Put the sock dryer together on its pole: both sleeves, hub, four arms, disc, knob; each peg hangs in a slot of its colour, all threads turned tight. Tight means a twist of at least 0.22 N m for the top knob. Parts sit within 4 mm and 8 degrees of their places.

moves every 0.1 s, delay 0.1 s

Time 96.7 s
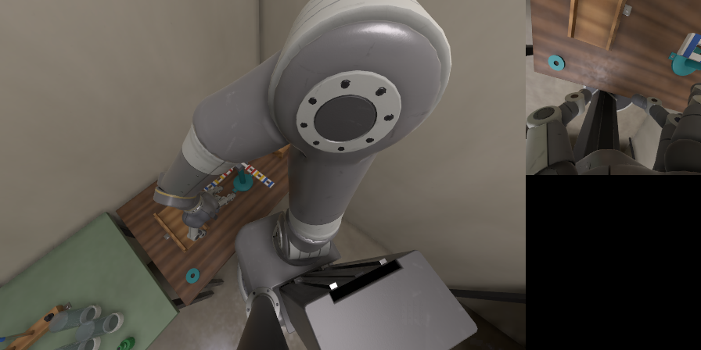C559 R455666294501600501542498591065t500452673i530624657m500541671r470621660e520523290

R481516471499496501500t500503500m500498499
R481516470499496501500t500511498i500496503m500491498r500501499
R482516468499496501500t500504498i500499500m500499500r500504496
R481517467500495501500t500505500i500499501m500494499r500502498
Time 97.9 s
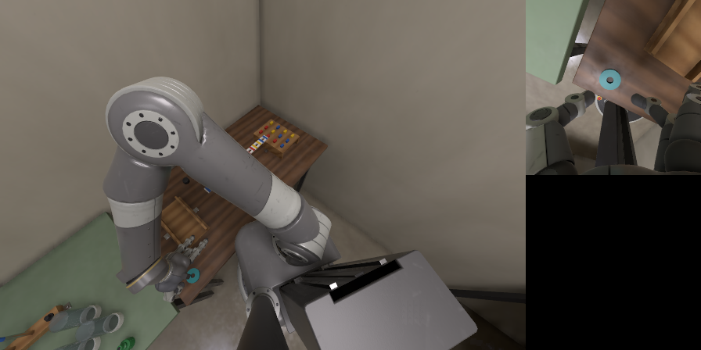C559 R432698254501600499524501597062t500456669i530624658m500542671r470625657e469548297

R500520498e487511495
R500510500500500501500i500501499e493506500
Ri500503497e498501499
hold
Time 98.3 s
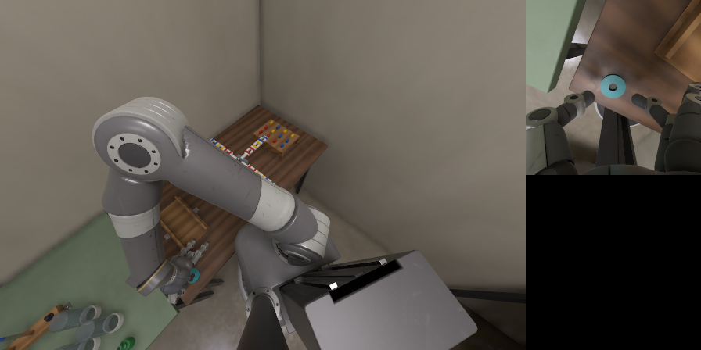C559 R432704253500600499523501597062t500456669i530622659m500542671r470625657e465552295

hold
hold
R501504500
R502509500
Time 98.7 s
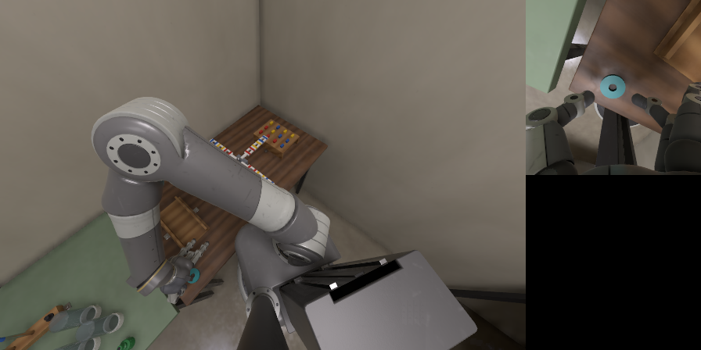C559 R432705253500600499523501597062t500456669i530622659m500542671r470625657e464552295

R501514500
R500517501
R500517500
R501515500
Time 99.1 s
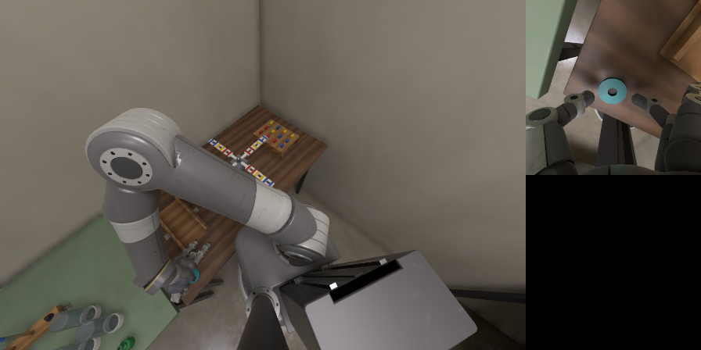C559 R432712253500600499523501597062t500456669i530622659m500542671r470625656e460556293

R501511500
R500507500
hold
hold
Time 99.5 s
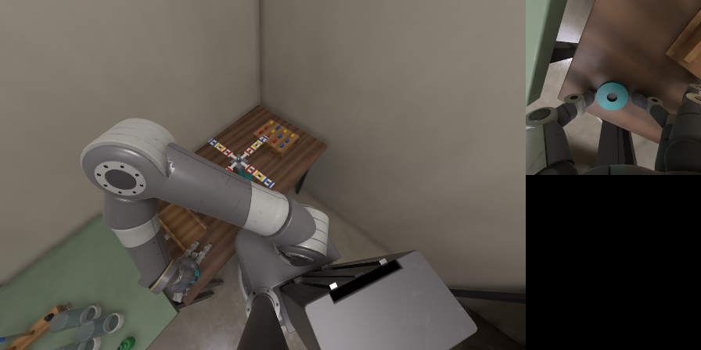C559 R432715253500600499523501597062t500456669i530622659m500542671r470625656e458558291

R500503500t500502498i500502498m500496494
R500505500t500509491m500488489
R500507500t500512489m500488490
R501507501500500500500i500503497m500496494
Rt500505499m500502501
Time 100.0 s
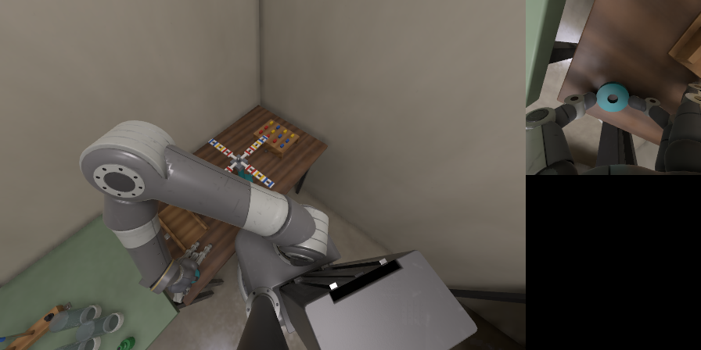C559 R432717253500600499523502597047t500463661i530621660m500533661r470625656e457559290

R500502501t500497507i500501499m500497501r500496503
R500502501i500499501m500495501r500494505
Rt500497506i500498502m500491497r500493506
Rt500501499i500496503m500490495r500494505
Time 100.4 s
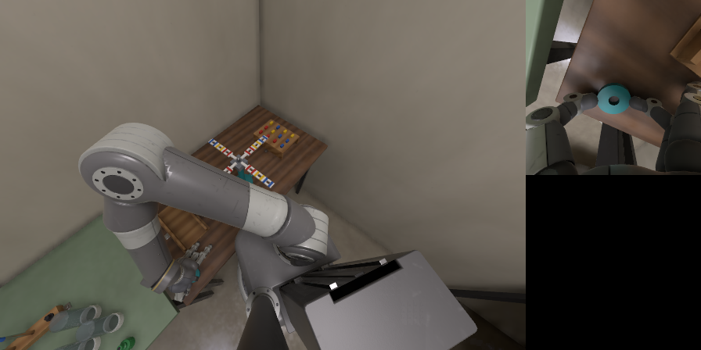C559 R432717253499600498523502597049t500463664i530619662m500535662r470621660e457559290

Rt500502498i500495504m500490495r500492506
Rt500504496i500495504m500491497r500492506
Rt500505496i500494504m500491498r500492505
R500501499t500506496m500490498r500492505
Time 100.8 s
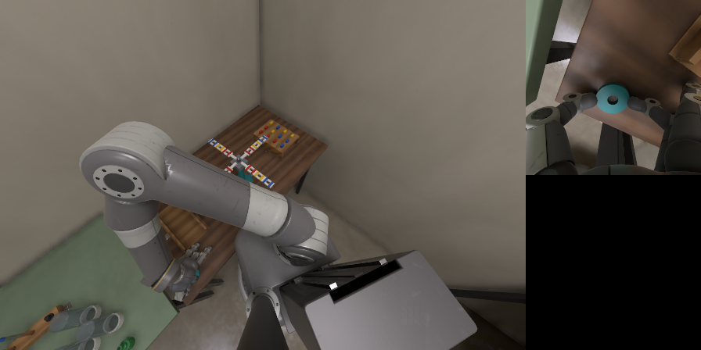C559 R432717253499600499523501597047t500462662i530616664m500532660r470615665e457559290

R500491499
R500478499t500507498i500492505m500489497r500492505
R500464500500499500500t500507497i500492505r500492505
R500454501500498500500i500492505m500489496r500492505e529474519
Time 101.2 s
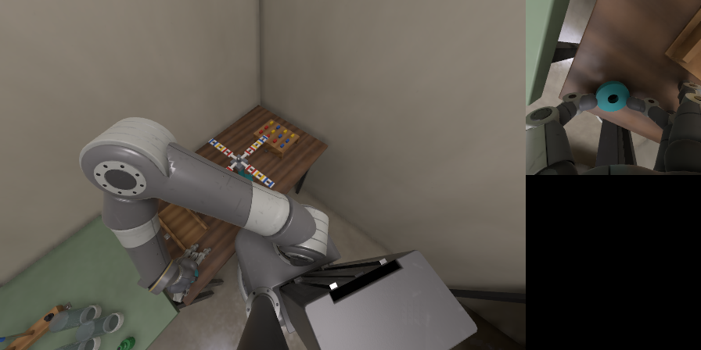C559 R433710253499600499523501597044t500463660i530609669m500531661r470607670e463553293

R500446501500498499500t500506497i500492505r500492504e536472519
R502441503501497499500i500494503r500492504e542470515
R505441510501497499500
R508445520501497499500
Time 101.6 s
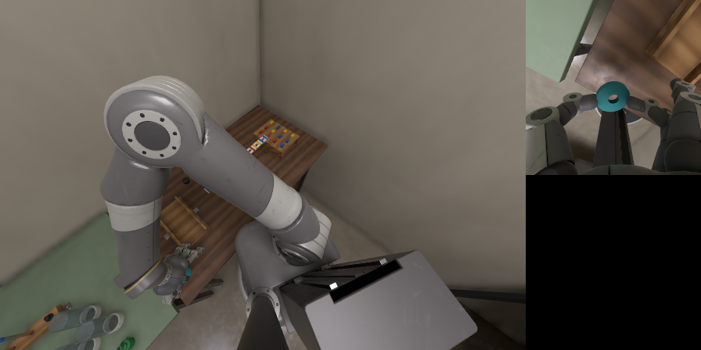C559 R433686254499600501519500598044t500464658i530600674m500531661r470597675e481539299

R512455530501497499500t500505499i500497501m500488495r500498501
R516464536501497498500i500496502e551474491
R519471543501497498500e552475474
R521476549501496499500e549479468
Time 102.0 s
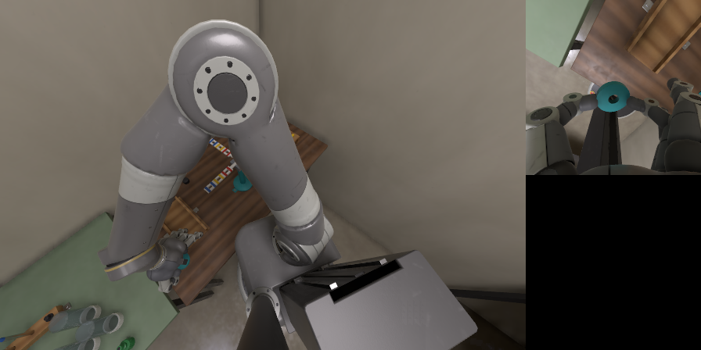C559 R439667268499600502515498599044t500464659i530596676m500531661r470595676e505527294

R522480553502496499500e543486471
R522482556502497499500
R523484555502497499500
R524484554502497499500
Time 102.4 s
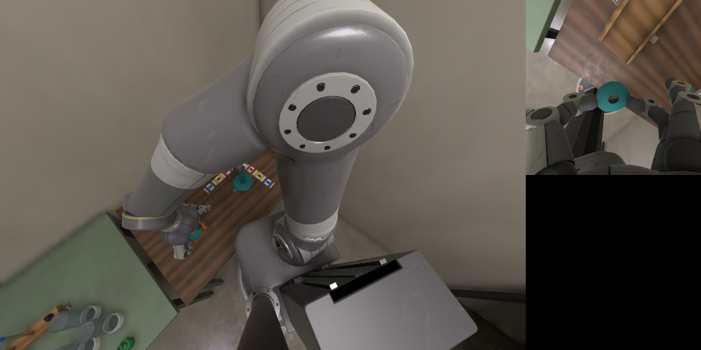C559 R448659291499600504509496599044t500464659i530595676m500531661r470595676e522522280

R524484554502497499500
R523483555502496499500
R522483555502496499500t500504500i500499500m500488494
R523484555503497499500
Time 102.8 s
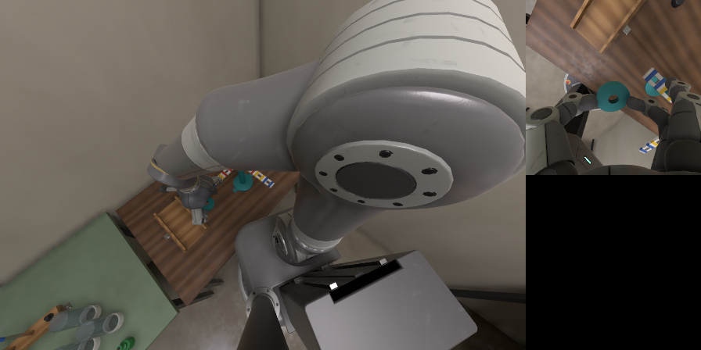C559 R458652315499600506503494600044t500464659i530595676m500531661r470595676e527522273

R523484555503497499500
R523483555502497499500
R523485555502497499500
R523487555502497499500
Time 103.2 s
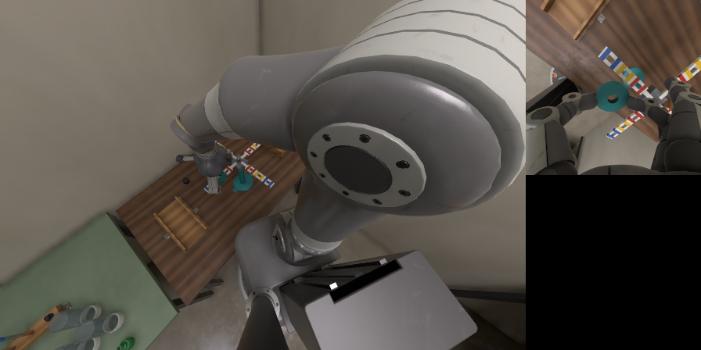C559 R468644340499600508499492600044t500463660i530594676m500531660r470595676e527521276

R522493553502498499500
R520501549502498500500
R515514537502498500500
R509524522
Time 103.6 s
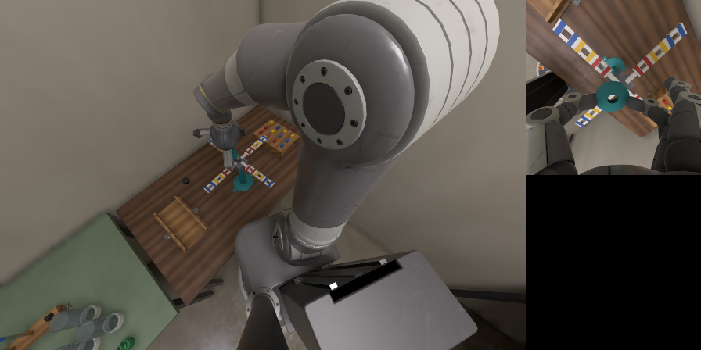C559 R478643362498600510495490599044t500463660i530594676m500531660r470595676e526522288

R504526510502499499500
R501522503
R500513500501500500500
hold
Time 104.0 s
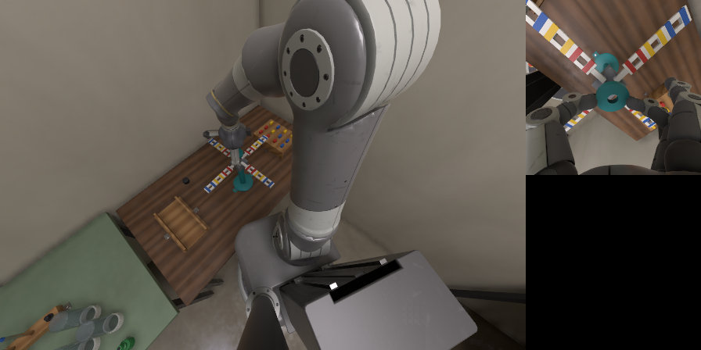C559 R479653366499599511493489599044t500463660i530594676m500531660r470595676e525523296

R499501499
R499500499
hold
hold
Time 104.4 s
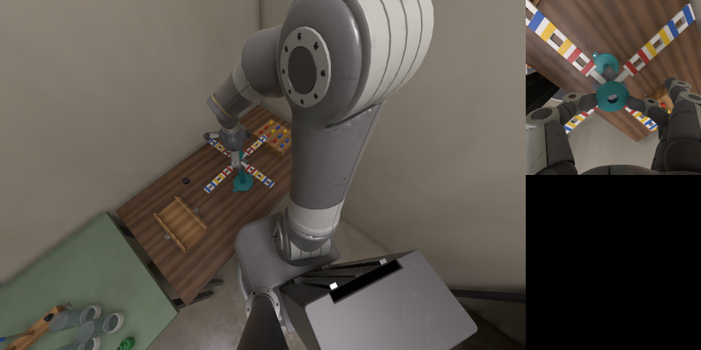C559 R479654366499599511494489599044t500463660i530594676m500531660r470595676e525523295

R501502499504500496500
R502503499507500492500
R501504499505500494500
R500506500
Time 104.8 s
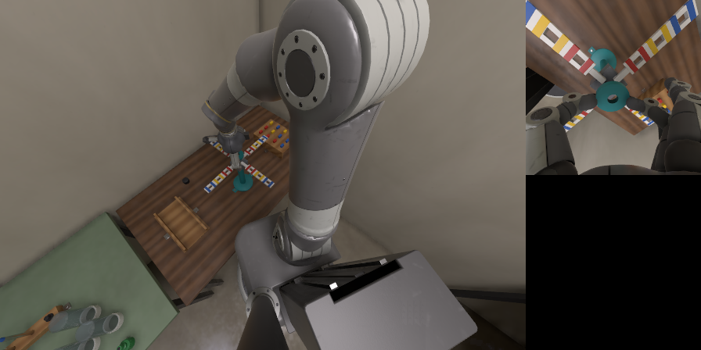C559 R480655366506598518493483598044t500463660i530594676m500531660r470595676e524523296

R501508500
R500509500
R500510500
R500510500
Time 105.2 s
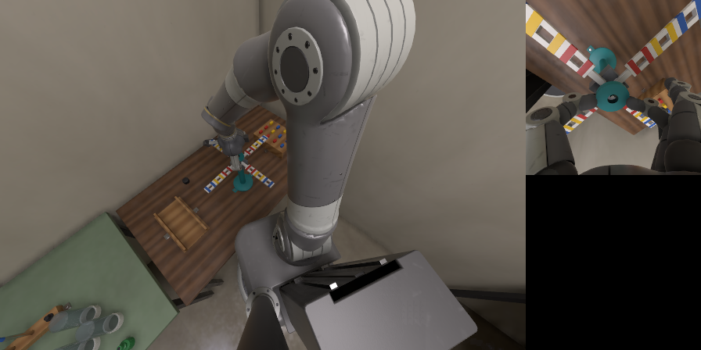C559 R480659366507598518493483598044t500463660i530594676m500531660r470595676e523524299

R500508500
R500506500
R500505500
R500504500
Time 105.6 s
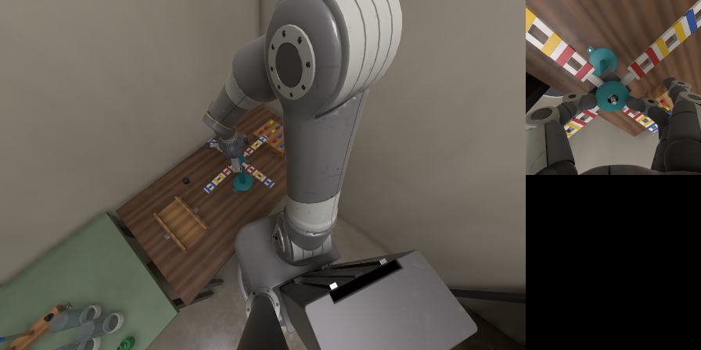C559 R480662366507598518493483598044t500463660i530594676m500531660r470595676e522525301

hold
hold
hold
Rt500504499m500491496
R500499500t500502500m500497499
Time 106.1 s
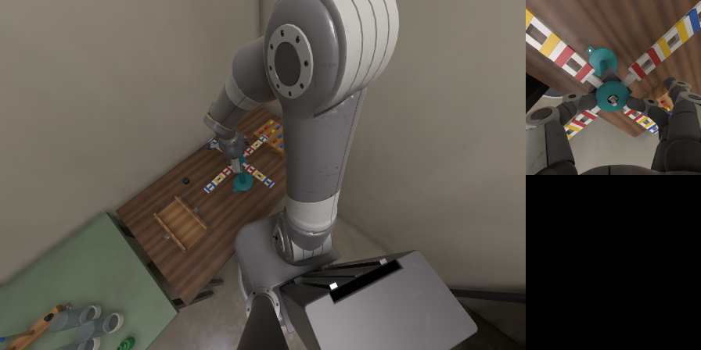C559 R480662366507598518493483598044t500463660i530594676m500531660r470595676e522525301

R500498500t500499501m500501500
R500498500t500498504m500502500
R500497500t500497505m500503500
R500495500t500495507m500505502
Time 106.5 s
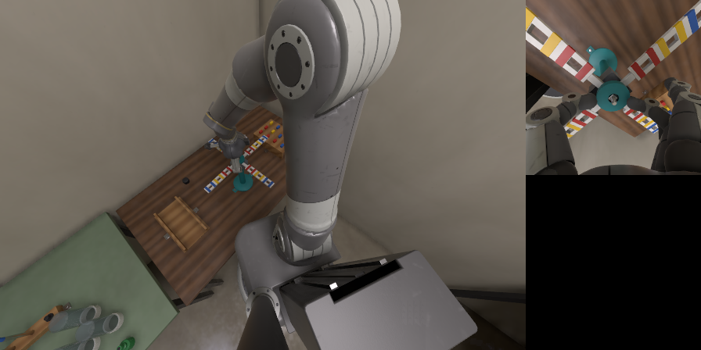C559 R480661366507598518493483598048t500461663i530594676m500532660r470595676e523525300

R500492500t500495508i500515492m500509510r500514492
R501489500t500495505i500520489r500517491
R501486500t500498501i500522486r500517490
R500484500t500500499i500517488r500515490
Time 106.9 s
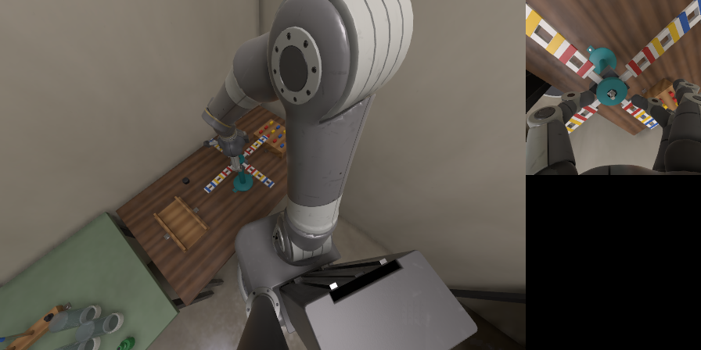C559 R480657366506598518492483598063t500455670i530612667m500542670r470610668e524524296

R500485500i500512491r500513490
R500487500t500502498r500511492
R500491500i500503497
R500495500t500501499i500501499
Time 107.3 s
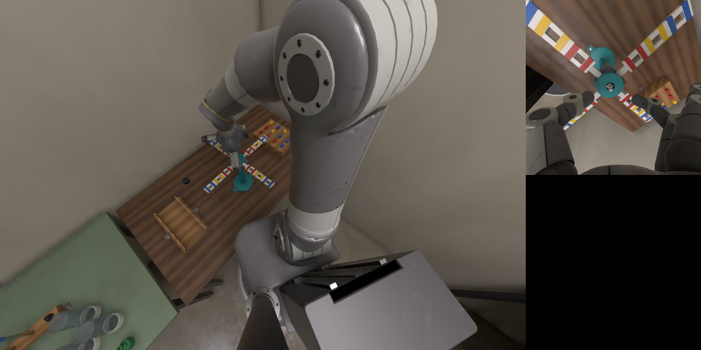C559 R480651366506598518493483598062t500456669i530624658m500542670r470624658e525523292

Rr500501499
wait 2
Rt500497502m500502502
Rt500485508m500514507
Rt500468510m500530509
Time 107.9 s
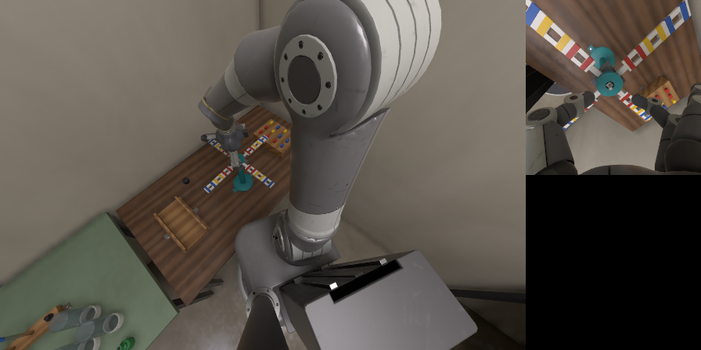C559 R480651366507598518493483598064t500455669i530625657m500543671r470625657e525523292

Rt500461507m500539506
Rt500467502m500535501
hold
Rt500491499
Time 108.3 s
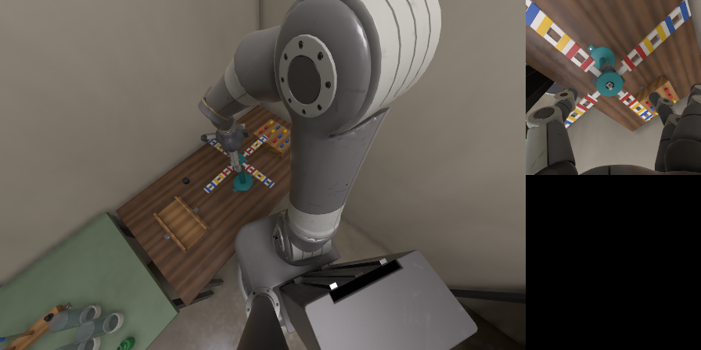C559 R480651366507598518493483598147t500416678i530625657m500586679r470625657e525523292

Rt500493498
hold
R497496500500498500500t500505499m500491500
R491489500500495500500t500511499m500488500
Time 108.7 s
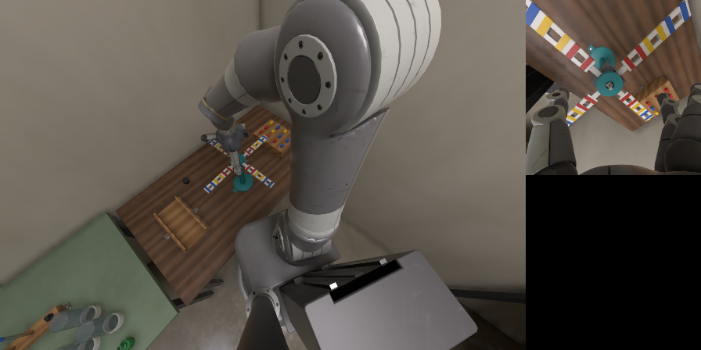C559 R480651366507598518492483598152t500408676i530624657m500590678r470625657e525523292

R479488501499491500500m500489500
R465494501498486500500t500509499m500490499
R454503502498481500500t500508500m500489500
R447508501498477500500t500508500m500489500
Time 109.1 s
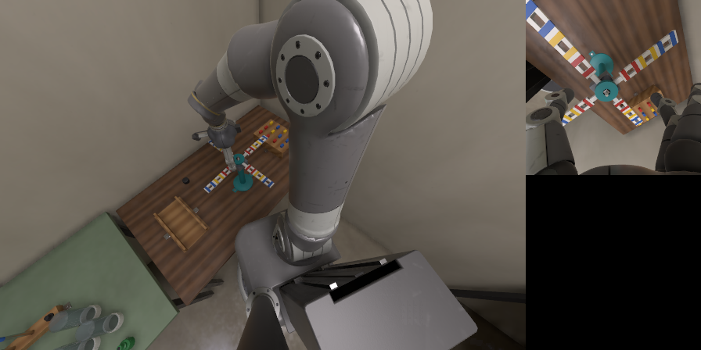C559 R468647366504598517475484596131t500421676i530624657m500575678r470625657e522524297

R444511501497474501500t500507500m500488500
R443513501497471501500t500507500m500489500
R443514502497470500500t500507500m500489500e480520542
R442513501497470500500t500508500m500488500
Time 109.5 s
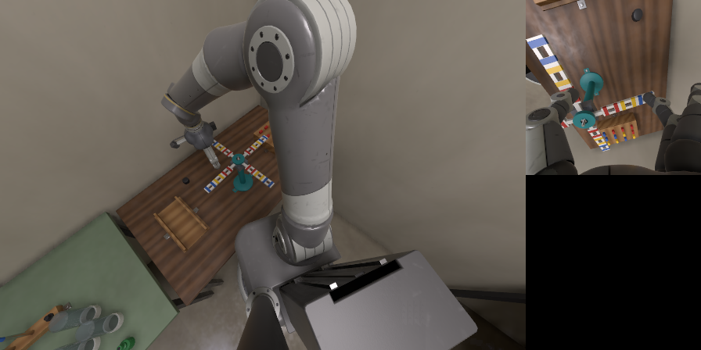C559 R443652366498599512438489578108t500429676i530624657m500561678r470625657e513531315

R443514502497470500500t500508500m500488500
R443516501497469499500t500509500m500488500
R446522501498469499500t500509500m500488500
R450530502498470499500t500510500m500488500
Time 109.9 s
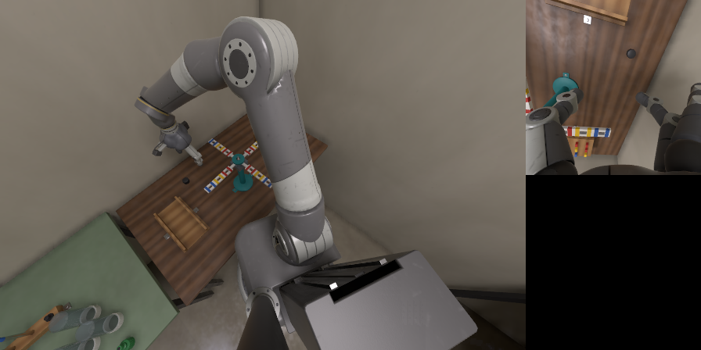C559 R418659367496600505409494541086t500437676i530624657m500547678r470625657e499546331

R458538502498471499500t500510500m500489500
R468547501499472499500t500509500m500495500
R480551501500475499500t500509500m500496500
R491550500500478499500t500511500
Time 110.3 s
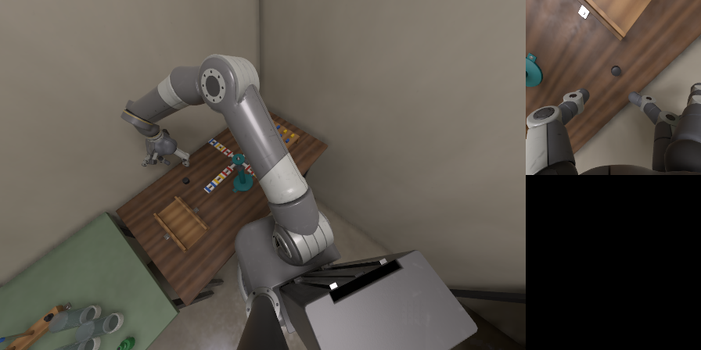C559 R401677367498600500400498498065t500448676i530624657m500537678r470625657e485564342

R497545500500482499500t500512500
R500539501500486499500t500512500e492526512
R501531501501490500500t500502499i500499501m500495499r500499501
R501523501t500503500i500500499m500499500r500499500
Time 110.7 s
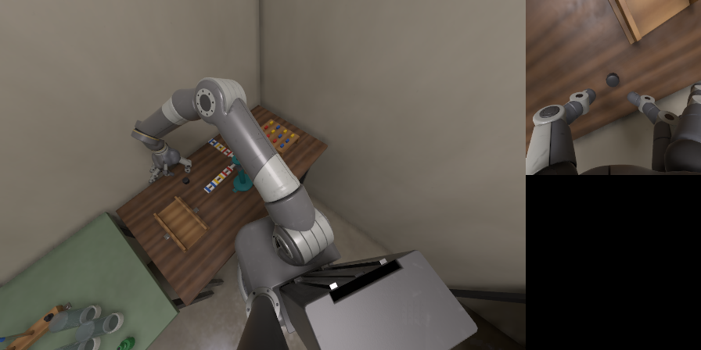C559 R399696367501600499404501473052t500460676i530624657m500535678r470625657e480576346

R501514499t500503500i500500499r500500499
Rt500504500i500501499m500502500r500501499
hold
hold
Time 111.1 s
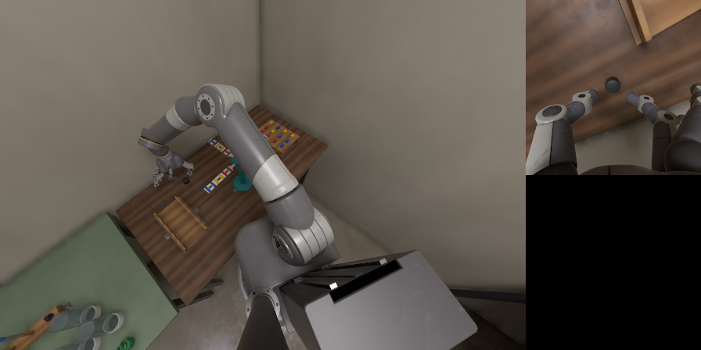C559 R399701367500600500404500471048t500462676i530625656m500534678r470625656e479578347

hold
R500505500
R500510500499500500500
R500515500
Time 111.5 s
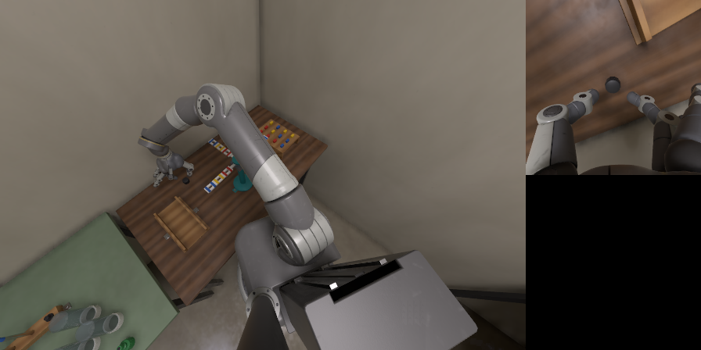C559 R399703367500600500404500471048t500463676i530625657m500534678r470625656e479579347

R500517501500500500500
R501517500
R500515499
R500510500
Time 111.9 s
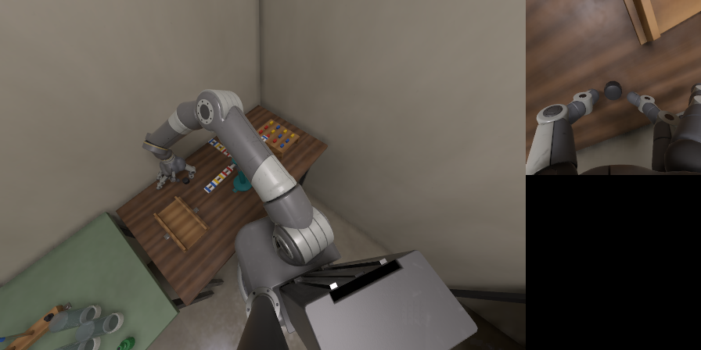C559 R400710367500600500404500471048t500463676i530625657m500534678r470625656e477584348

R500507500
hold
hold
hold
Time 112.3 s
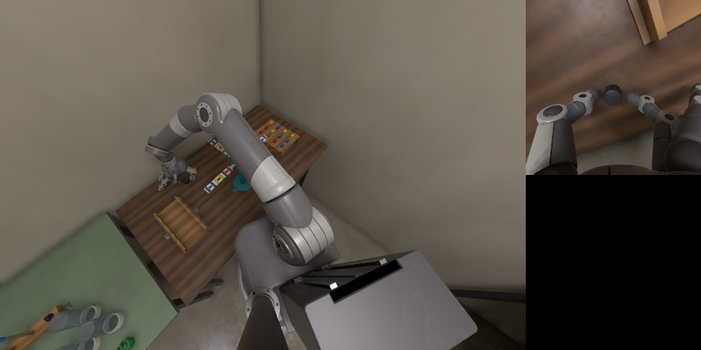C559 R399713367500600500404500471048t500463676i530625657m500534678r470625656e477585348

hold
Rt500509500m500492500
Rt500502500m500498500
Rt500506498i500497503m500492498r500497503
Rt500506500i500500501m500495500r500500501
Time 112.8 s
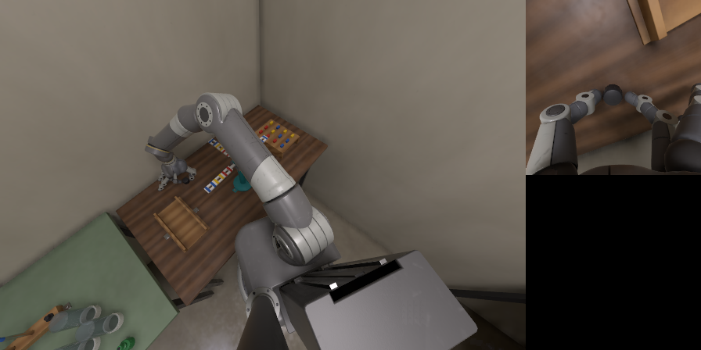C559 R399713367500600500404500471039t500467676i530625657m500530678r470625657e477585348

Rt500505500
hold
Rt500501500m500500501
Rt500505499i500499501m500492498r500499501
Rt500510497i500496504m500484495r500495504
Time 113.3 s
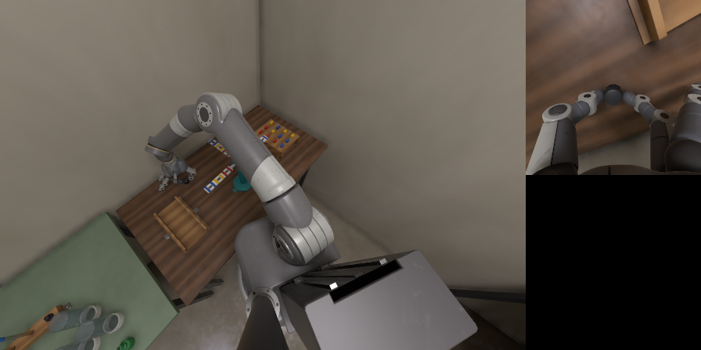C559 R399713367500600500404500471032t500471676i530624658m500527678r470624658e477585348

Rt500513495i500492507m500480492r500491507
R501494500i500491507r500491507
R501484500500499500500t500514495i500492506m500480493r500492506
R503471500500496500500t500514496i500492506r500492505
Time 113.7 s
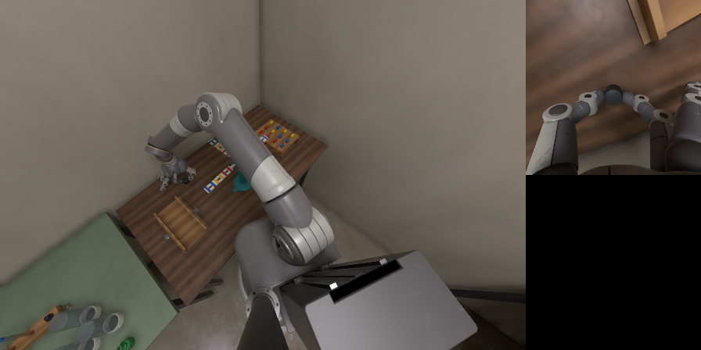C559 R400711367500600500404500471028t500473675i530615665m500524677r470615665e478582348

R508461500500492500500i500492505r500492505
R516455500500489500500i500492505r500492505
R526452499500486499500i500496503r500492505e531465498
R534453499499484499500i500495503r500492505e537463497
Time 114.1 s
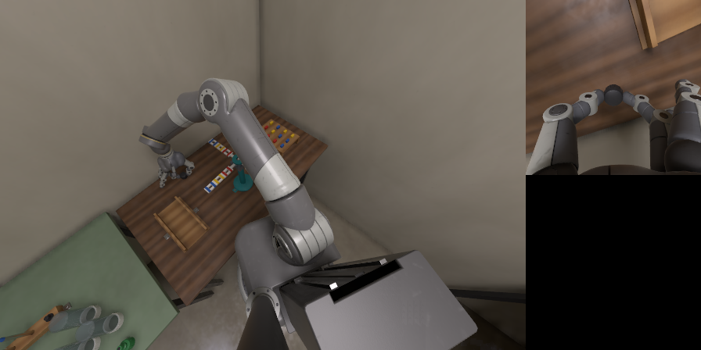C559 R405693367500600500409500458028t500473675i530606671m500524677r470606671e488568347

R541458499499482500500e541463494
R545462499499482499500i500501499r500496502e543465492
R549465499500482499500e544468489
R550467499500481499500
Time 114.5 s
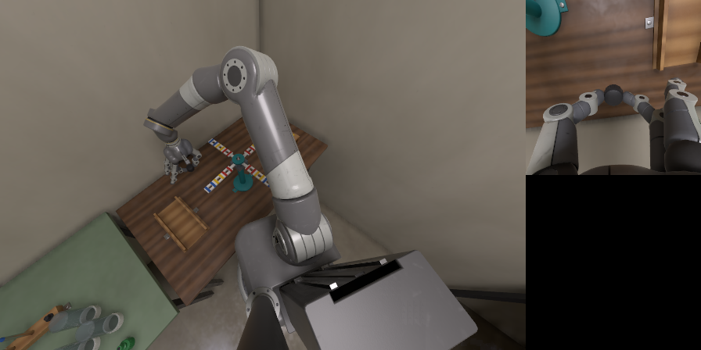C559 R423675367499600500424500435028t500473675i530600675m500524677r470599675e507552342

R551468498499480499500r500498501
R550468499499481499500
R551468499499481499500
R549468498499482499500
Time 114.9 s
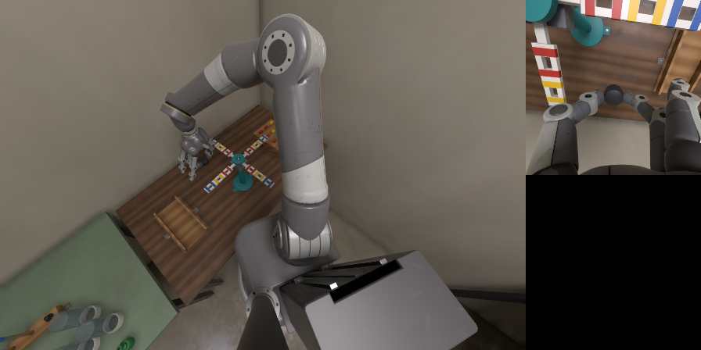C559 R445661366499600501446500416028t500473675i530603673m500524677r470597676e526539332

R547470499499484499500
R546473499499485498500
R545475499499486499500e512478454
R541482499499489499500e500479452
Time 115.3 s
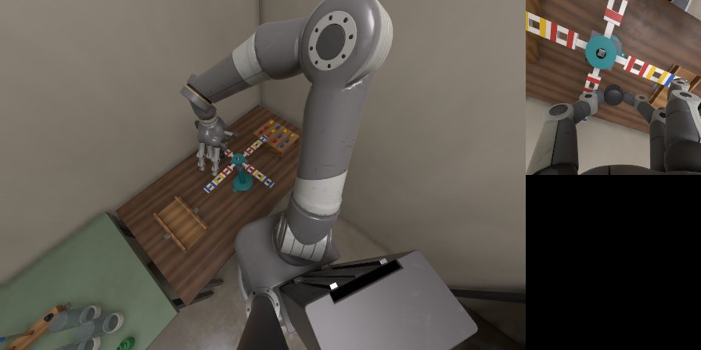C559 R466648366500600501469501405028t500473675i530603673m500524677r470597676e537529313

R534494499499491499500e499488468
R524506500499494499500e503496488
R512513501
R502513500
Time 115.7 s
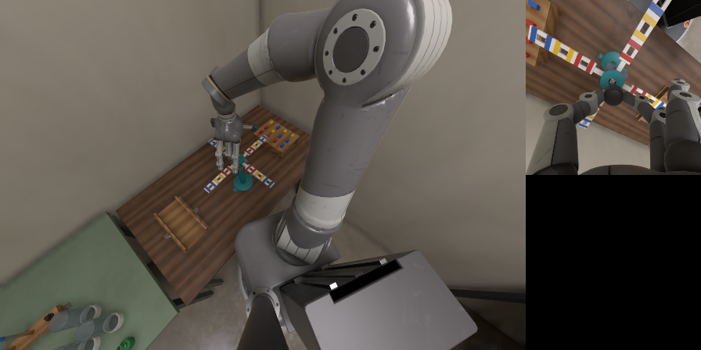C559 R479647365500600500480500402028t500473675i530603673m500524677r470597676e538526306

R499507500
R500502500500500500500
hold
hold
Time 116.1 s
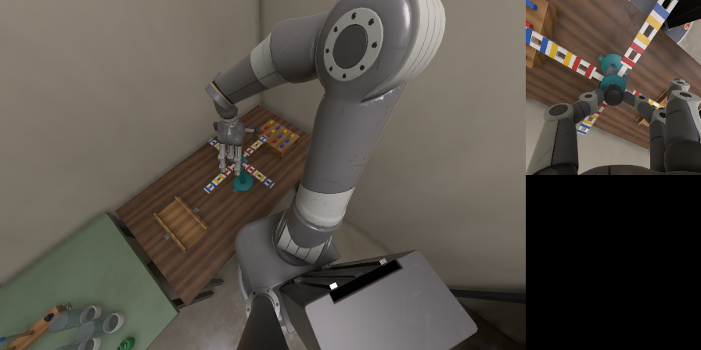C559 R479650365500600500480500402028t500473675i530603673m500524677r470597676e538527308

R500502500
R501504500501500501500
R501505501
R500506500
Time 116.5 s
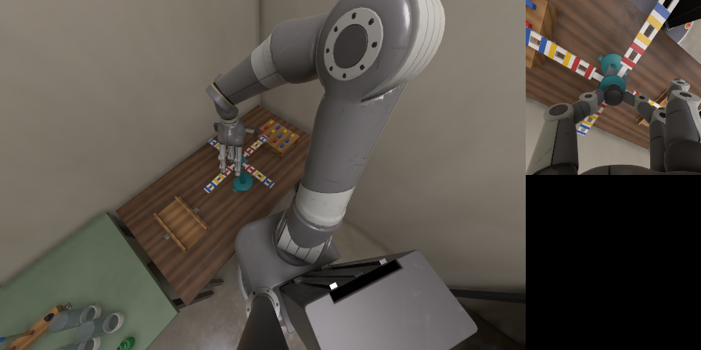C559 R479651365500600501480500402028t500473675i530603673m500524677r470597676e538527308

R500506500
R500505501
R500505500
R500505500
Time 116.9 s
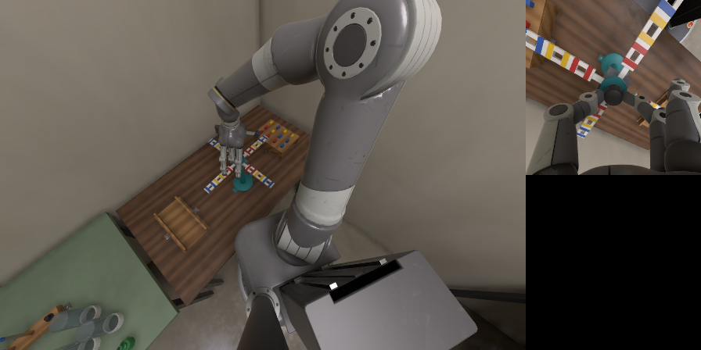C559 R479654366499600501480501402028t500473675i530603673m500524677r470597676e539528310

R500503500
R500502500
hold
hold
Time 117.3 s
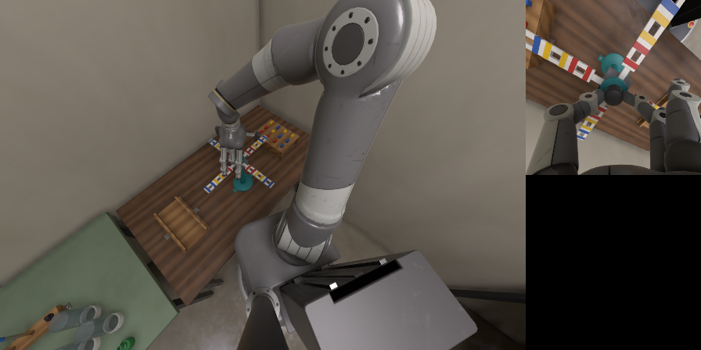C559 R479655366499600501480501402028t500473675i530603673m500525677r470597676e539528311

R501500500500522500500
R501500500500544500500
R500501499500551500500
R500501500500551500500
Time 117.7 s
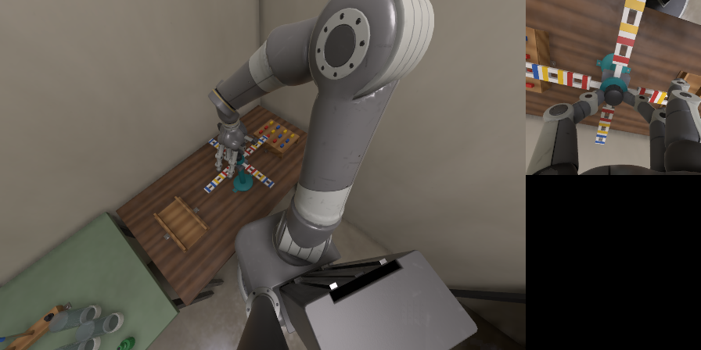C559 R479655366500600501434501425028t500474675i530603673m500525678r470597676e535527308

R500501500500551500500
R500500499500552500500
R500500500500552500500
R500501500500551500500
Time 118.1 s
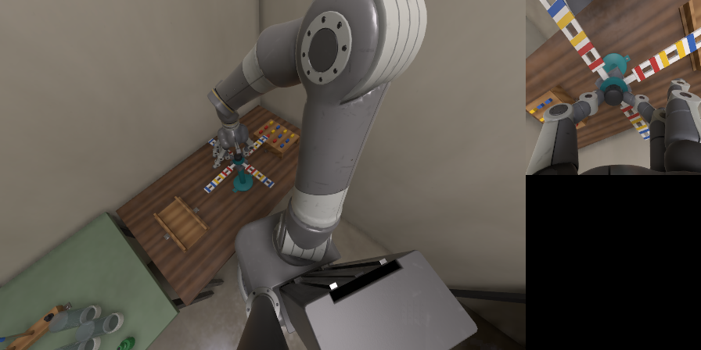C559 R479655366501600501400501495028t500474675i530603673m500525678r470597676e531526306

R500500500500551500500
R500500500500550501500
R500501500500549501500
R500500500500549500500
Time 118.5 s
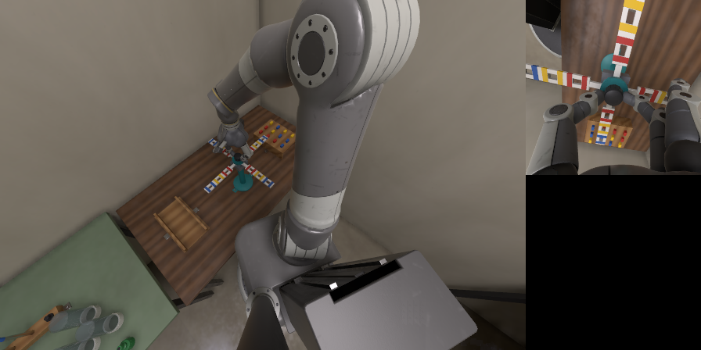C559 R479655366500600500425500566028t500474675i530603673m500525678r470597676e528526305

R499500500500549500500
R499501500500549500500
R500501500500549500500
R500500500500549500500e500500500
